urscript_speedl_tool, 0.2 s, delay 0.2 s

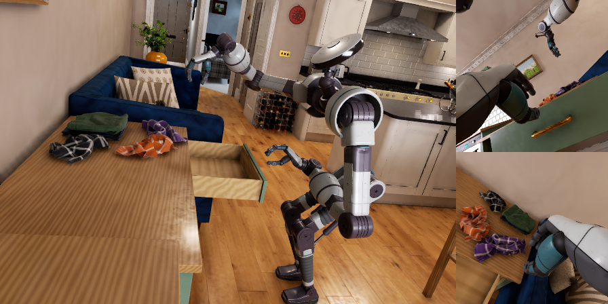R -124 307 1844, -9 100 -2, -98 -10 -16, 45, tips 21 25 153, 30 91 155, 6 91 154. L 322 627 1670, -92 35 -16, 34 94 6, 36, tips 21 -30 153, 30 -86 155, 5 -86 155. Base. Camera 1436, 5 35 93, 99 -15 0

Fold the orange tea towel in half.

speedl(in_tool([0.001, 0.009, -0.093, 0.00, 0.00, 0.00]), a=5) # right
rq_move(158) # right
set_thumb([0.000, 0.000, 0.000]) # right
set_index([0.000, 0.000, 0.000]) # right
set_middle([0.000, 0.000, 0.000]) # right
speedl(in_tool([0.000, -0.089, -0.031, 0.00, 0.00, 0.00]), a=5) # left
rq_move(178) # left
set_thumb([0.000, 0.000, 0.000]) # left
set_index([0.000, 0.000, 0.000]) # left
set_middle([0.000, 0.000, 0.000]) # left
set_base([0.000, 0.000, 0.00])
